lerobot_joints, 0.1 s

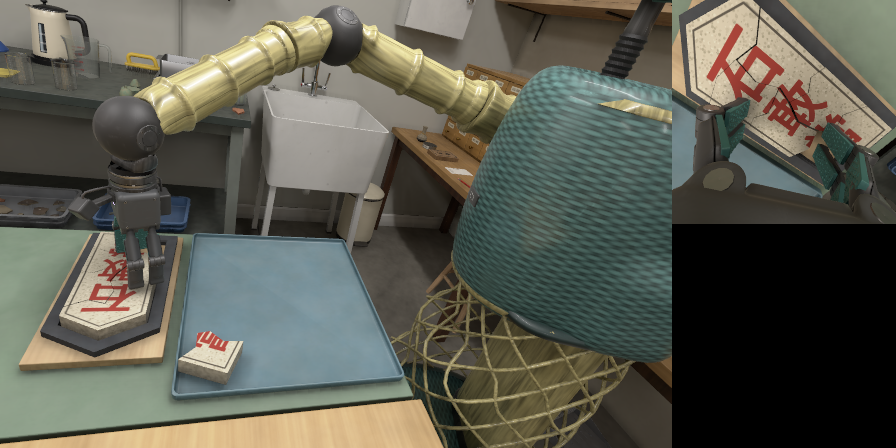R joints 106 -7 61 66 -62 -70 24, 797 274 876, 0 0 -100, 65 -76 0, 91. Torso joints 588. Camera 506 764 1306, -3 -87 -49, -98 -8 21
{"j1.pos": 105.6, "j2.pos": -7.4, "j3.pos": 61.1, "j4.pos": 65.8, "j5.pos": -61.7, "j6.pos": -69.9, "j7.pos": 23.6, "grip.pos": 81, "t1.pos": 588.0}

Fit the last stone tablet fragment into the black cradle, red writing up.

{"j1.pos": 106.0, "j2.pos": -7.5, "j3.pos": 61.2, "j4.pos": 65.8, "j5.pos": -61.4, "j6.pos": -70.1, "j7.pos": 23.6, "grip.pos": 81, "t1.pos": 588.1}
